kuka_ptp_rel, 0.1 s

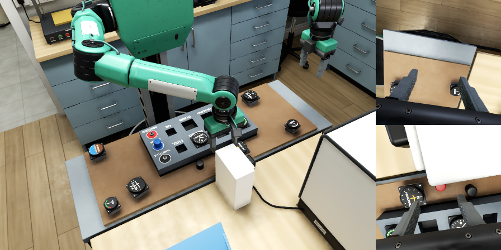R joints 100 11 -108 67 -74 79 -127, 700 -24 106, -1 1 -100, -1 -100 -1, 66. L joints 118 55 -118 93 -74 85 -57, 612 378 193, -1 0 -100, 100 0 -1, 72. Torso joints 623. Base. Camera 1215 -343 810, -65 26 -71, 44 90 -7

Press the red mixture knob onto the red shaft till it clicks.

R: PTP_REL {A1 -0.69, A2 0.05, A3 -0.26, A4 0.06, A5 -0.47, A6 -0.67, A7 0.08}
L: PTP_REL {A1 0.04, A2 0.03, A3 0.00, A4 0.07, A5 -0.01, A6 0.01, A7 0.04}
